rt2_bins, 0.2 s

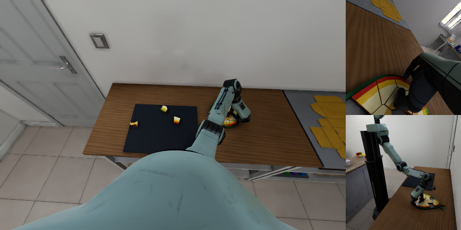R 603 -387 870, 0 0 -100, -65 -76 0, 20, tips 23 29 129, 23 81 131, 8 54 76, -13 51 67. Base. Camera 100 5 1632, 55 4 -83, 7 -100 0

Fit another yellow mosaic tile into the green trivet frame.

0 128 128 132 128 128 128 203 128 127 128 128 130 128 128 127 134 128 126 133 128 128 128
